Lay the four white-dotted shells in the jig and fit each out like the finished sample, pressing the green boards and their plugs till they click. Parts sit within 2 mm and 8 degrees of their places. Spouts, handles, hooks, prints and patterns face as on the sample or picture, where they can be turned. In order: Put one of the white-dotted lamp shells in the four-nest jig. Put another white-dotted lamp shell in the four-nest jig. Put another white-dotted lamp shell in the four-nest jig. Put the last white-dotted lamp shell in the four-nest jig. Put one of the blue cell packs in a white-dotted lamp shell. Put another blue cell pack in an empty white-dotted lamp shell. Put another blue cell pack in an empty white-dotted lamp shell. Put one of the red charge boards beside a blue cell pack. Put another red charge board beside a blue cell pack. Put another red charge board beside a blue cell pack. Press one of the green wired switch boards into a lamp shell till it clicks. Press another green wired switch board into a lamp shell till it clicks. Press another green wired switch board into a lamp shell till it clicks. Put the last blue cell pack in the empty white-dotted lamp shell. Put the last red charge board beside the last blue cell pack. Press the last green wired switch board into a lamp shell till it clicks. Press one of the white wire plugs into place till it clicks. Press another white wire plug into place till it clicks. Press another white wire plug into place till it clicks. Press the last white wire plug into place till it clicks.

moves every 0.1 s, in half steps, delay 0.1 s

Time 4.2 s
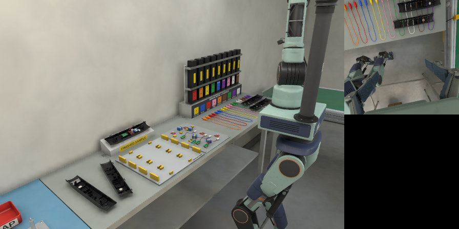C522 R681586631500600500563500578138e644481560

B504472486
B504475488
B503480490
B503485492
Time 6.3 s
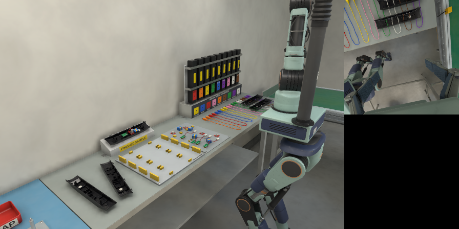C522 R694602642500600500567500574138e654497573

R500540500e500542500
R500540500e500542500
R500540500e500542500
R500540500e500542500
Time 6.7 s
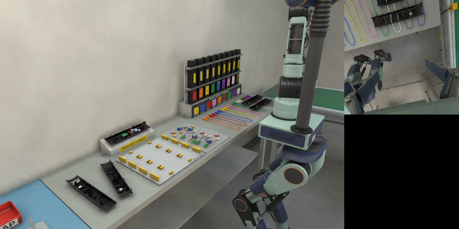C522 R694611642500600500567500574138e654506573

R500540500e500542500
R500540500e500542500
R500540500e500542500
R500536500e499540497
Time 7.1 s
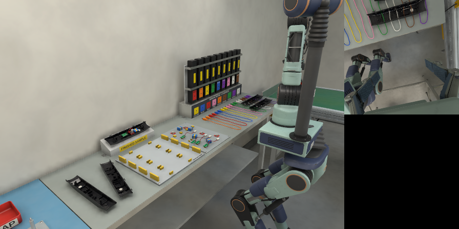C522 R694620642500600500567500574138e654515573

R500526500e498536495
hold
R500502500
hold
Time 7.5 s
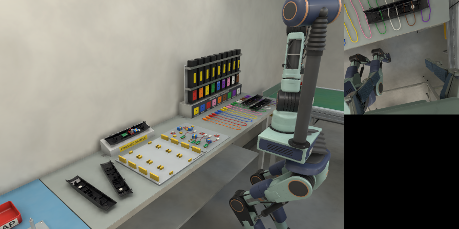C522 R694624642500600500567500574138e653519572

hold
hold
R493504512500492500500
R484506526500482500500
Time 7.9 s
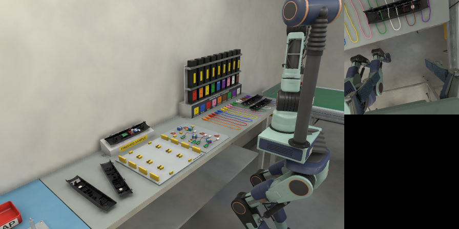C522 R694625642500600500567500574138e653519573

R474508540500472500500
R468510551500466500500
R465512556500464500500
R464514558500462500460
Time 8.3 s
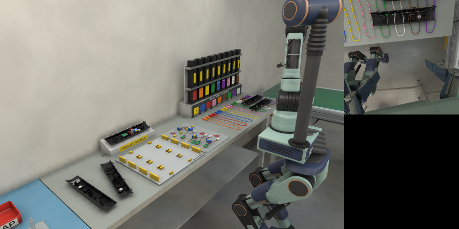C522 R688626651500600500549500587138e654522579

R465512556500462500460
R465512556502462501460
R465512556502462501460
R465512556502462501460
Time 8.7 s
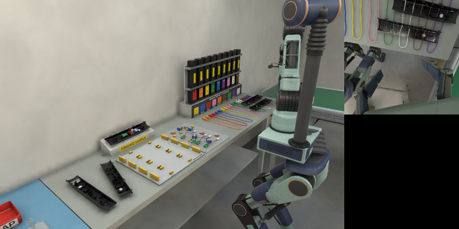C522 R681629664500600499522500598109e654526588

R464512558502462501466
R465512556501462498500
R466512555501462498500
R465512556502462501500
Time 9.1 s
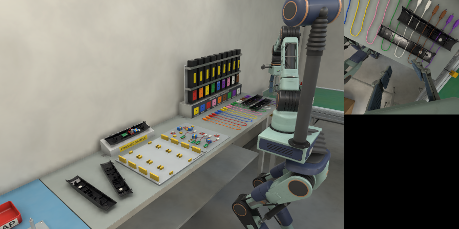C522 R673632676501600499493501600068e654532597

R467512557502462501500
R464512558502462501500
R464512555500464500500
R466512555502464501500
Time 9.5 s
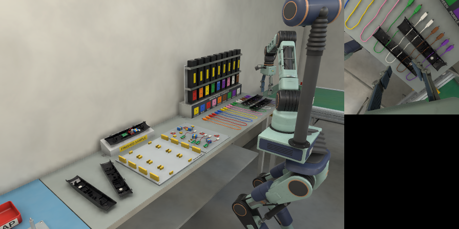C522 R665634688500600500465501594068e654540606

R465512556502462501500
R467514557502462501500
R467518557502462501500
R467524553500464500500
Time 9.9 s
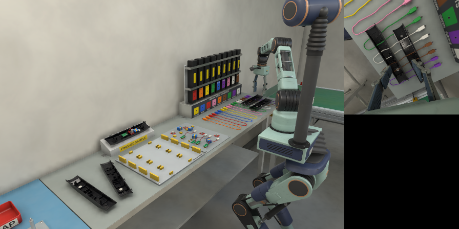C522 R658637701500600500440500580068e653551616

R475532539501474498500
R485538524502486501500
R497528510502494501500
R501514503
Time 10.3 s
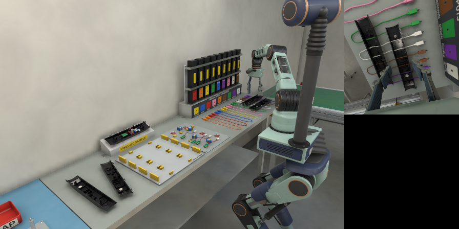C522 R653644708500600499427500569068e652559622

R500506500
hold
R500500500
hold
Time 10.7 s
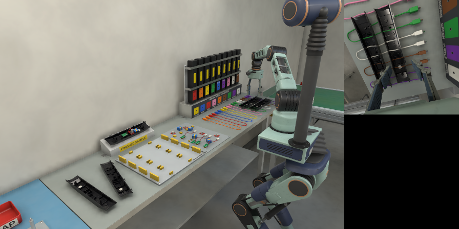C522 R653645708500600500427500568068e652559622

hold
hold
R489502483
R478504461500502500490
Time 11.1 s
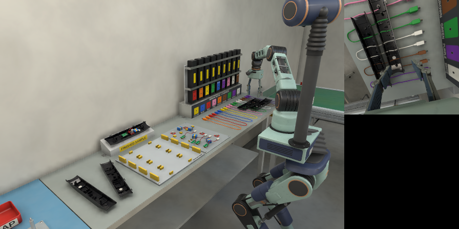C522 R653645708500600500427500569068e652557621

R462502439
R454504425500502500500
R455506428
R462506439500502500500
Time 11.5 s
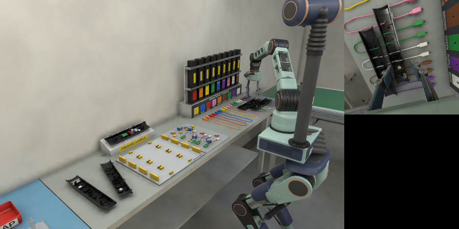C522 R645646694500600500428500569058e649543610

R478504461
R490500481
R497500494
R496500498
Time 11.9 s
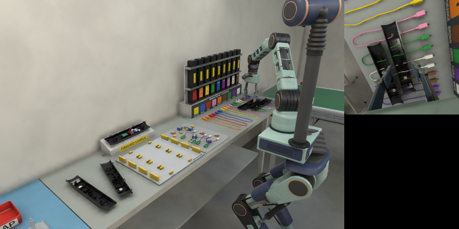C522 R641647687500600501429500570058e648539607

hold
hold
hold
R500514500
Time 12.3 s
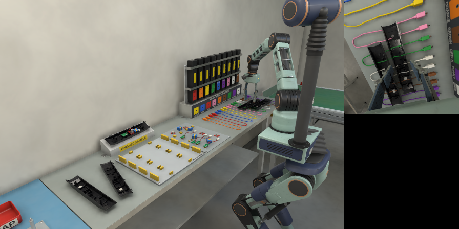C522 R640647687500600500429500570058e648540607

R500526500499500497500
R500532500
R499528502
R502524501
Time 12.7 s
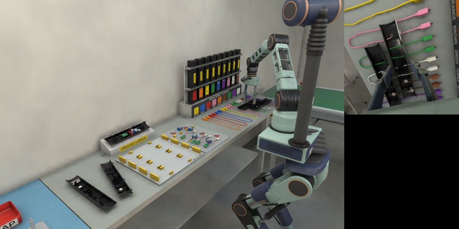C522 R640653687501600500429501570058e647542609

R501518498
R500510500
R500502500
hold
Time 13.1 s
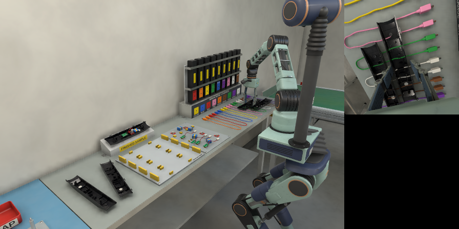C522 R640655687501600500429501570058e647543610

hold
R500500500500500500483
hold
hold
hold
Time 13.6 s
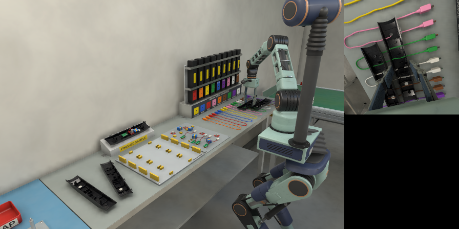C522 R640655687501600500429501570048e647543610

hold
hold
R500500500500500500490
hold
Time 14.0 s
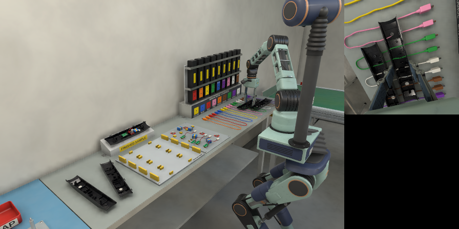C522 R640655687501600500429501570048e647543610

hold
hold
hold
R500482500
R498458499
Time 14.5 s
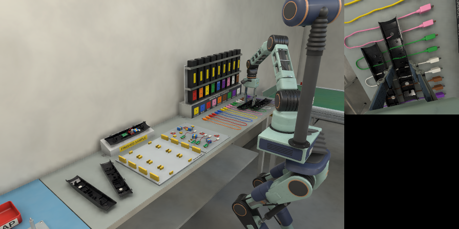C522 R640654687501600500429501570048e647542609

R495432493
R487422482
R464442458
R439472431
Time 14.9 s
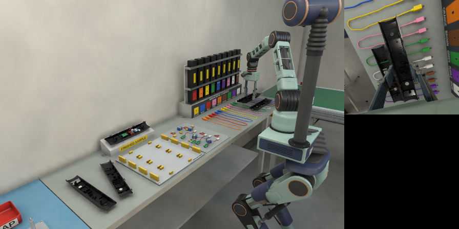C522 R637640682501600500429500570048e646535602

R426490417500498500500
R427498416
R425502415
R425502415
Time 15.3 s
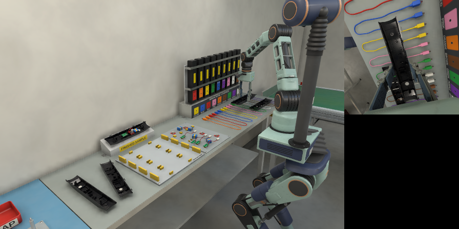C522 R621639664501600501428500570048e640526589

R425502415
R425502412
R426502413
R426500413
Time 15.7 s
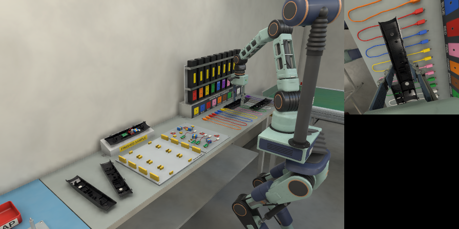C522 R604639645501600501428500570048e635521578

R427500416
R425502415
R425502415
R425502415
